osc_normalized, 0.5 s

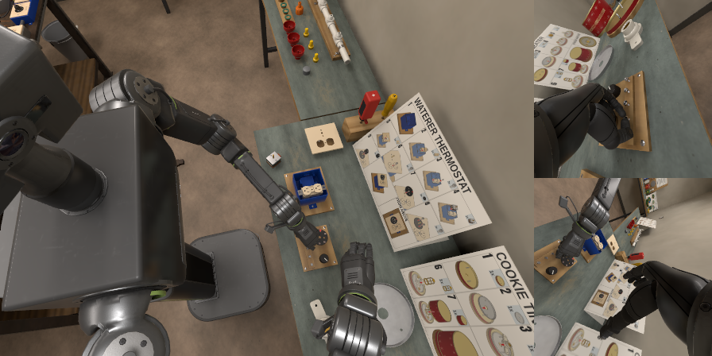R 464 -170 314, 50 -4 -87, 9 100 0, 81, tips 13 -10 103, 18 89 104, 3 90 105, -11 90 102, -24 88 86. L 402 -31 19, 11 6 -99, -50 86 0, 0, tips 14 -29 90, 16 -46 92, 6 -37 53, -8 -35 48, -17 -33 46. Base. Camera 289 -184 953, 3 40 -92, 98 -20 -6

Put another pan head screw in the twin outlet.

[0.000, 0.000, 0.000, 0.000, 0.000, 0.000, -1.00, 0.000, 0.000, 0.000, 0.000, 0.000, 0.000, 0.000, 0.000, 0.000, 0.000, 0.000, 0.000, 0.000, 0.000, 0.000, -0.001, -0.001, 0.051, 0.000, 0.000, 0.000, 1.00, 0.000, 0.000, 0.000, 0.000, 0.000, 0.000, 0.000, 0.000, 0.000, 0.000, 0.000, 0.000, 0.003, 0.000, 0.007, 0.000, 0.000, 0.000]
